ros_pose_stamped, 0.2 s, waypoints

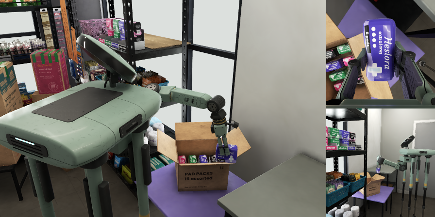R 542 -351 912, 5 -23 -97, -98 -20 0, 45. Base. Camera -610 -629 1641, 81 44 -40, 47 -88 -2
pose: {position: {x: 0.5424, y: -0.3512, z: 0.9124}, orientation: {x: 0.771, y: -0.626, z: 0.092, w: 0.076}}
gripper: {position: 0.0446}
base: {forward: 0.0000, left: 0.0000, turn_left: 0.000}

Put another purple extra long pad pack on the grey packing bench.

pose: {position: {x: 0.5122, y: -0.4012, z: 0.9124}, orientation: {x: 0.857, y: -0.501, z: 0.105, w: 0.060}}
gripper: {position: 0.0436}
base: {forward: 0.0003, left: 0.0004, turn_left: 0.001}
